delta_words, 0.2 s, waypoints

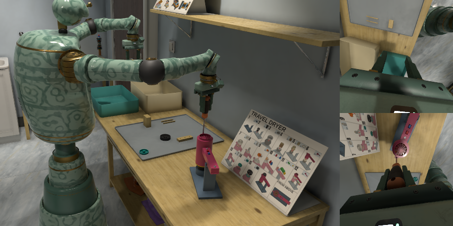R 170 480 1242, 1 100 0, -75 1 -66, 33. L -199 402 1759, 0 100 -1, -89 0 -46, 50. Base. Camera 792, 1 38 93, 100 -3 0

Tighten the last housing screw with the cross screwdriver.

R up 3 tipaway 0 close 10 L right 1 B500500500
